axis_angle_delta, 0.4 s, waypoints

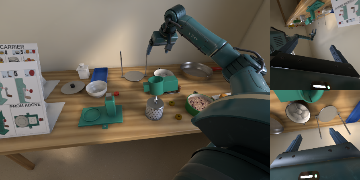R 538 -524 223, 49 -19 -85, 38 93 1, 95. L 340 299 295, 27 -94 -23, 90 16 41, 110. Base. Head -36 39. Camera 98 -51 466, 63 -46 -63, -59 -81 0

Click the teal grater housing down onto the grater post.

right position: 0.0 0.0 0.0
left position: 0.0 0.0 0.0
base: -0.8 -1.7 0.7
head: 0.1 0.0
